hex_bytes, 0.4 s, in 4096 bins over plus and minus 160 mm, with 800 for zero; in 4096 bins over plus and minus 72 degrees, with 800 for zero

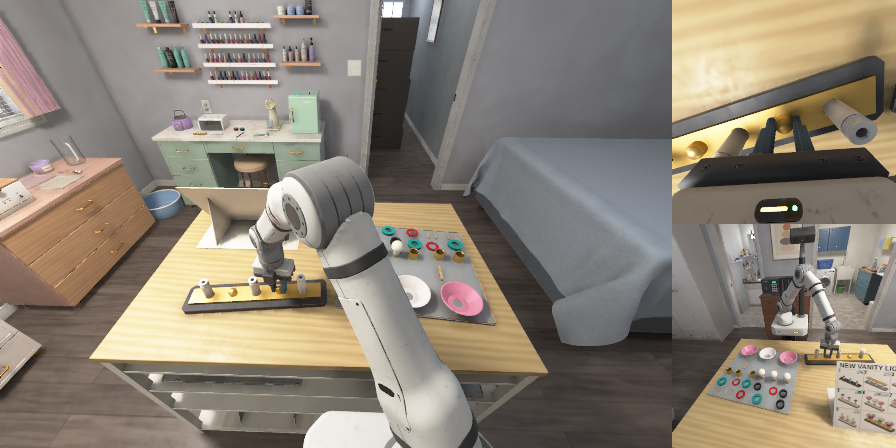R -179 651 480, 0 100 0, 99 0 -17, 23. Base. Camera 1514, 0 63 78, 100 0 0

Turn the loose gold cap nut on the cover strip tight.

7F88038018007FF869E0F800800800
